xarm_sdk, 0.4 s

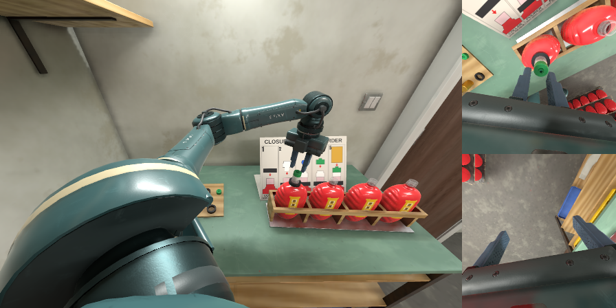R 377 -298 344, 0 0 -100, 0 100 0, 110. L 509 296 270, 0 0 -100, 20 -98 0, 27. Base. Head 56 32. Camera 80 74 589, 47 70 -54, 83 -56 0
right.set_servo_cartesian([377.5, -298.5, 343.6, -180.0, 0.0, 179.9])
right.set_gripper_position(850)
left.set_servo_cartesian([509.2, 296.2, 270.0, 179.9, -0.1, 11.6])
left.set_gripper_position(211)
base.move(0.0, 0.0, 0.0)
head.move(56.0, 32.5)

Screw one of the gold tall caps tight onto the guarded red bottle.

right.set_servo_cartesian([377.1, -298.5, 343.5, -180.0, 0.0, 179.9])
left.set_servo_cartesian([451.7, 364.7, 278.2, 179.9, -0.2, 13.1])
left.set_gripper_position(379)
base.move(0.0, -0.1, 0.0)
